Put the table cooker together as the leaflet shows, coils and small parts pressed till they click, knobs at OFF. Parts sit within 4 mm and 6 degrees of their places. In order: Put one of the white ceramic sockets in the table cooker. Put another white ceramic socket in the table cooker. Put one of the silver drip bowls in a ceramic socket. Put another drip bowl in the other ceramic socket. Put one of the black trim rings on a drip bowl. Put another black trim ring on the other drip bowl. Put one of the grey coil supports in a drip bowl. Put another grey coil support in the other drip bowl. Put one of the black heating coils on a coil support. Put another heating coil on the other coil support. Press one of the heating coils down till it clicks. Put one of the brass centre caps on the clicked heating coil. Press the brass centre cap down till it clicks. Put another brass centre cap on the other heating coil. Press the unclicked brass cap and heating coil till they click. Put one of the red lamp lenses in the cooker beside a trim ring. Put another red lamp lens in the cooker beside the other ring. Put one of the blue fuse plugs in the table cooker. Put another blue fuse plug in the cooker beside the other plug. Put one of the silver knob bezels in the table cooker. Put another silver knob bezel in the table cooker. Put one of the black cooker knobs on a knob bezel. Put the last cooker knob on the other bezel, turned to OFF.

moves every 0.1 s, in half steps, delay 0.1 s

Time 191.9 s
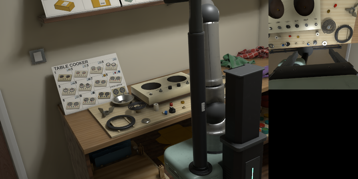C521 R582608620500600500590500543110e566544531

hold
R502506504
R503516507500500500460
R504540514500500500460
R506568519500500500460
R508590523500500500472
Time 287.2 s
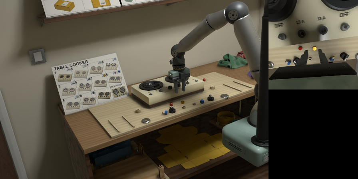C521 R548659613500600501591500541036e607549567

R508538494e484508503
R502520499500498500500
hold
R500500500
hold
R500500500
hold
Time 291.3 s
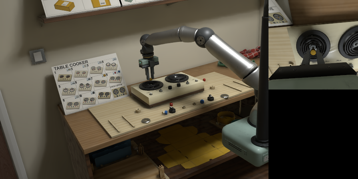C521 R508644647500600501590500543020e577577590

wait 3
R500516500
R501532502
R499536503
R498528501
R500516500
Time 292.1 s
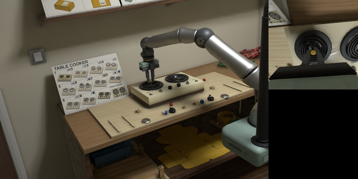C521 R508650647500600501590499543020e577579590

hold
hold
R500500500500500500510
R500500500500500500509
hold
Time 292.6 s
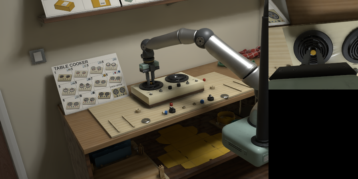C521 R508651647500600501590500543030e577578590

hold
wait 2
R500494500
R500488500500500500471
hold
R500498500
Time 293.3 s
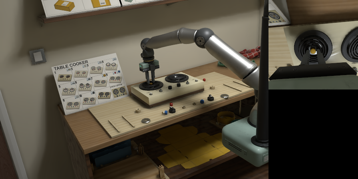C521 R508649647500600501590500543008e577578590

R500500500
R500502500
R500508500
R500516500
R500520500
R500522500
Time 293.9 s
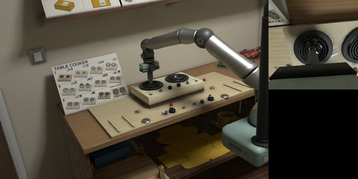C521 R508651647500600501590500543000e577578590

R500524500
hold
hold
R500504500
R505486502
R537474515
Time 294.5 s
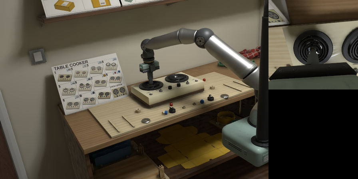C521 R508650647500600500590500543000e577578590

R571472528500500500536
R592484537
R596496537
R599500538
R598502541
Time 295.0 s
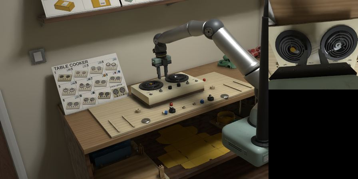C521 R532647656500600500590500543036e591567590

R598502541
R599502538e539478501
R599504538
R600506540
R600504540
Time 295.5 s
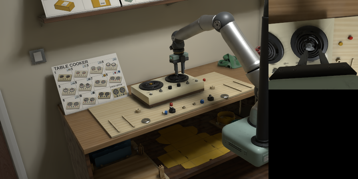C521 R560648667500600500590500543036e603561592

R599506538
R595514540
R592528537
R576548530
R558564523
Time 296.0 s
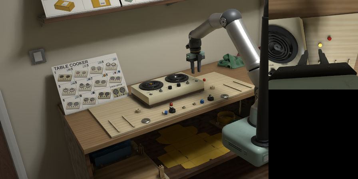C521 R584652676500600500590500543036e611560596

R534560514
R515544504
R503522501
hold
hold
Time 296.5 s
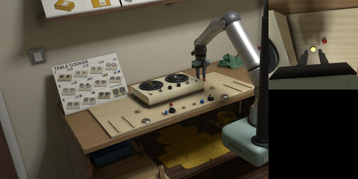C521 R591664679500600500590500543036e612564601

hold
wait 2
R500514500
R500528500
R500532500
R500528500
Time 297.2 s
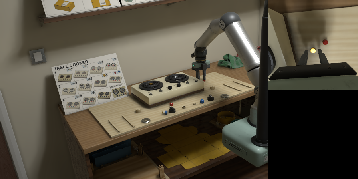C521 R591669679500600500590500543036e611565603

R500518500
hold
hold
R500500500500500500464
hold
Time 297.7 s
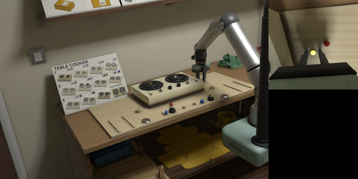C521 R591671679500600500590500543020e611566604

R500500500
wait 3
R500484500
R500464500
R495442498
R485426496
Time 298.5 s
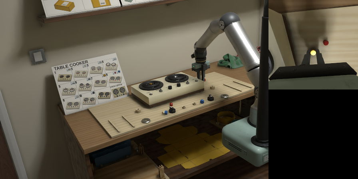C521 R591667679500600500590500543020e611565602

R467420490
R450426485
R430442480
R418458476
R412474472
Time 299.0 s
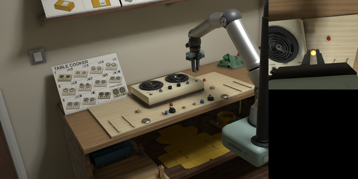C521 R579648675500600501590500543020e610560595

R409486471
R413492474
R421498477
R440500482
R460500487
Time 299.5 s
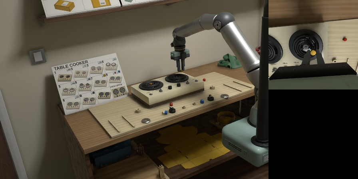C521 R553644668500600500590499543020e600564593

R480500493
hold
R501500502
hold
hold
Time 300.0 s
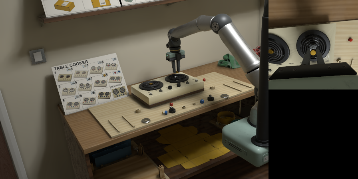C521 R550644667500600500590500543020e599564593

hold
hold
R498516501
R499532503
R499536503
R500530500
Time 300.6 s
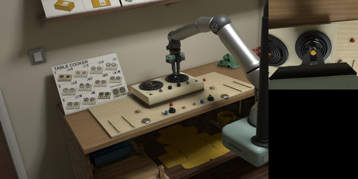C521 R549649667500600500590500543020e598566595

R500518500
hold
hold
R500502500500500500510
R500500500
hold
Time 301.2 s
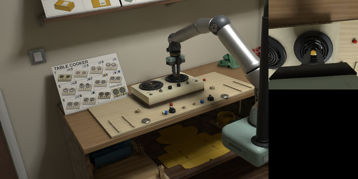C521 R549651667500600500590500543030e597566595

hold
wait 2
R500494500
R502490499500500500471
R502492499
hold
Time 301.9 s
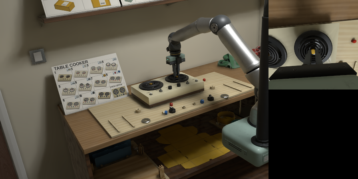C521 R550649667500600500590500543000e598565595

hold
hold
R500508500
R500518500
R500520500
R500524500
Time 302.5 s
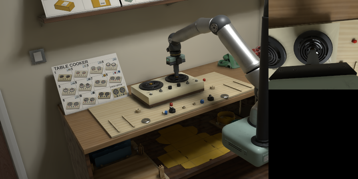C521 R550651667500600501590500543000e598566595

hold
hold
hold
R499502498
R503484501
R524462511
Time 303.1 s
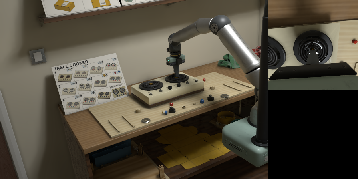C521 R550651667500600500590500543000e598566595

R551454524502500499532
R572482536
R584512543
R589532545
R586540544
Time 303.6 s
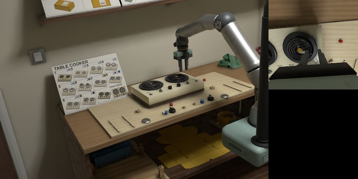C521 R567647676500600501590499543032e606563598

R584544544e518512527
R584546543
R582544539
R577540537
R558530529
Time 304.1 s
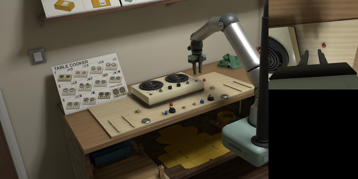C521 R589658686500600501590499543032e611566604

R537522521
R517512510
R505502502
hold
hold
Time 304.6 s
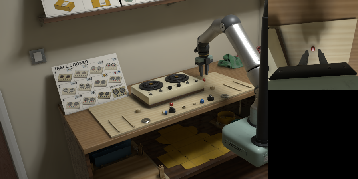C521 R598663690500600501590499543032e614569608

hold
hold
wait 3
R499512498
R499522498
R498530501
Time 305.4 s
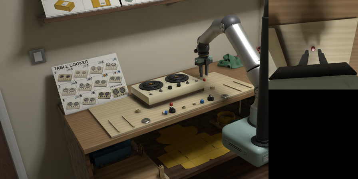C521 R598665690501600501590499543032e614569609

R500532500
R500530500
R500522500
R500512500
R500504500
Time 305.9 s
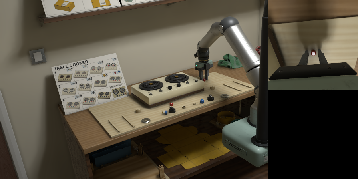C521 R598672690501600501590499543032e613572611

hold
R500500500500500500468
hold
hold
hold
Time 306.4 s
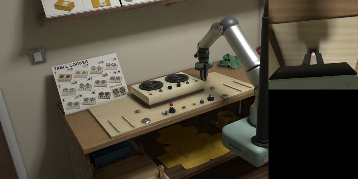C521 R598672690500600501590499543017e613572611

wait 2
R498484494
R493464483
R481452460
R468448435
R462448421
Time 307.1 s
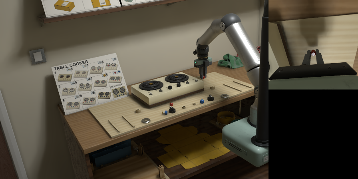C521 R593662682500600501590499543017e613564602

R461452414
R458456412
R457456410
R458458413
R462462421
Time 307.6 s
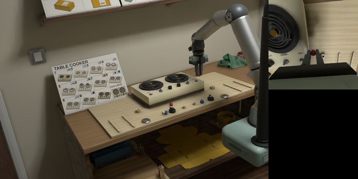C521 R582650657500600501590499543017e615552582

R470472439498500501500
R481480460
R491490480
hold
hold
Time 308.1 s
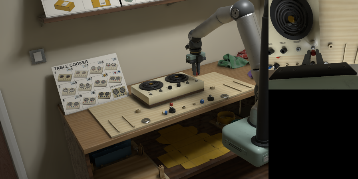C521 R577645648500600501590500543017e617549575

hold
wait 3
R498514501
R498526501
R500532500
R500530500
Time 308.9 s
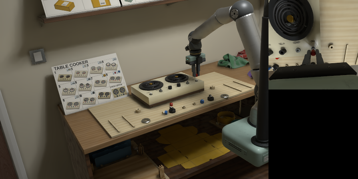C521 R576649648500600501590500543017e616550577

R500526500
R500520500
R500512500
hold
hold
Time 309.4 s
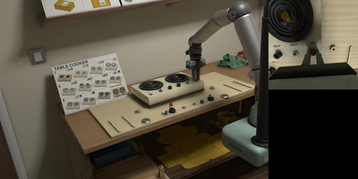C521 R577654648500600501590500543017e614551578

R500508500
R500514500
R500518500
R500522500
R500522500
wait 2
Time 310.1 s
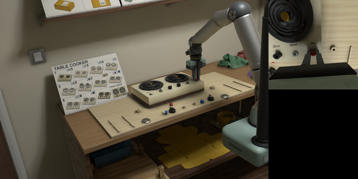C521 R577654648500600501590500543017e614551579

hold
hold
R500514500
R500508500
R500502500
R500496500
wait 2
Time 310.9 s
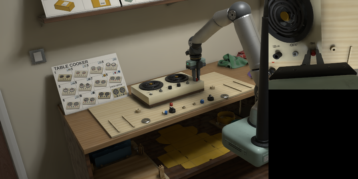C521 R577654648500600501590500543017e615551578

R500498500500500500511
R500500500
hold
hold
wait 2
R500484500
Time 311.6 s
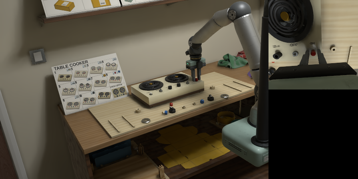C521 R577654648500600501590500543028e614551578

R496466495
R475464476
R450470454500500500504
R435482439
R430492432
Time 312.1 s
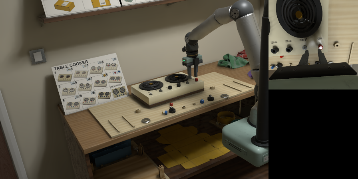C521 R567646639500600501590500543032e615549572

R426500429
R426504429
R427506431
R427510431
R428518433
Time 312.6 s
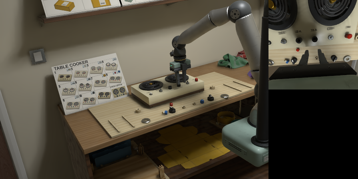C521 R546647620500600501590499543032e609549568

R431530436
R445550447
R459564461
R478558479
R492542492
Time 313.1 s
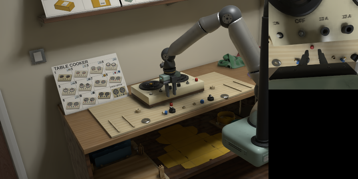C521 R532661607500600501590499543032e599554569

R499522498
hold
hold
hold
hold
R501516502
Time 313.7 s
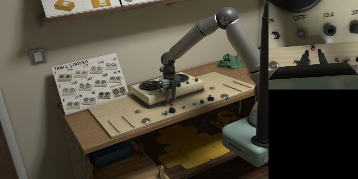C521 R532663607500600501590500543032e598554570

R501534502
R498540501
R500534500
R500518500
hold
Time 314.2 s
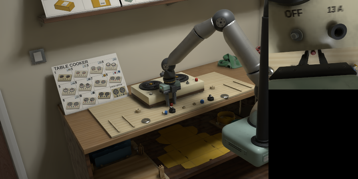C521 R532672607500600501590500543032e594557572

R500500500
R500500500500500500468
hold
hold
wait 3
R500486500
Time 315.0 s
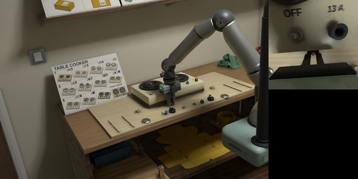C521 R532672607500600501590500543017e594557572

R498470501
R496448500
R490432502
R476424504
R456426510
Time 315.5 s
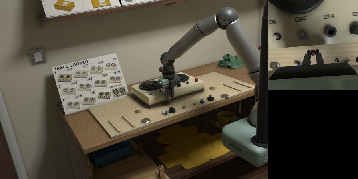C521 R530659608500600501590500543017e599554569

R438442513
R426458516
R423474518
R428486516
R445494513
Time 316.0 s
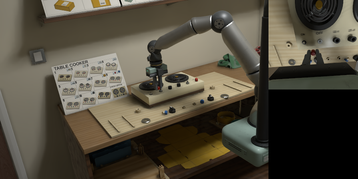C521 R512646612500600501590499543017e588561573

R462498508
R482500503
hold
hold
hold
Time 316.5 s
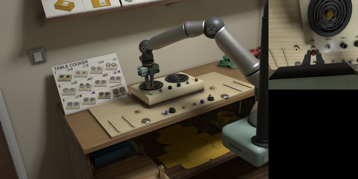C521 R505645613500600501590500543017e584564574

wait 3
R499512503e491504495
R499526503
R498530501
R500528500
R500526500
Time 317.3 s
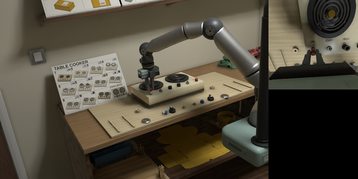C521 R505650614500600501590500543017e582565574

R500520500
R500510500
hold
hold
R500512500
R500522500
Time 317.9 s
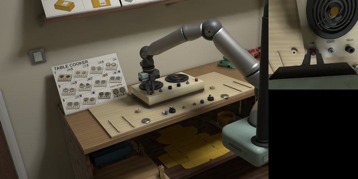C521 R505654614500600501590500543017e582566574

hold
R499522503
hold
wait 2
R499514503
R499508503
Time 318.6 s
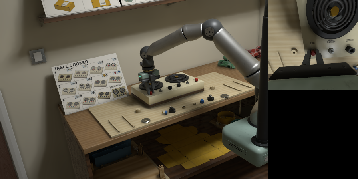C521 R505654614500600501590500543017e581566575

R499502503
R499496503
R499494503
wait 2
R499496503500500500511
R499498503
R498500501
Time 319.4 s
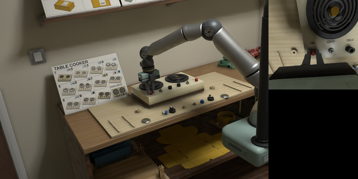C521 R505654614500600500590500543028e581566575

hold
R500500500
hold
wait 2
R500484500
R502468495500498500500
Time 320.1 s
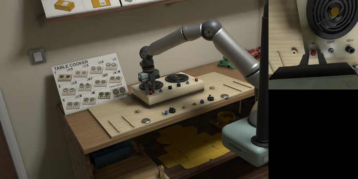C521 R505653614500600500590500543028e582566575

R514470472500484500500
R527484447500466500500
R533504434500452500500
R534524431499442498500
R536536432499438498500
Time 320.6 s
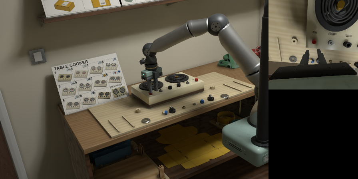C521 R510649604500600501578500563028e588560570

R534540433500438500500
R532540436500442500500
R529538442499446498500
R526530454500462500500
R518522466500480500500
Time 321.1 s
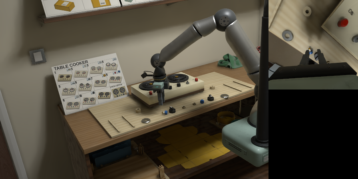C521 R519660586500600501530499595028e594555566

R510512483
R502504495
hold
hold
hold
R499512503
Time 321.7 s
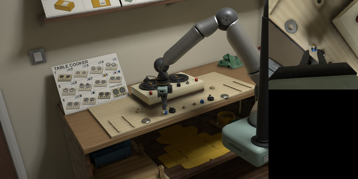C521 R521663581500600501522499598028e595554565

R498524505
R500530504
R501530502
R500528500
R500524500
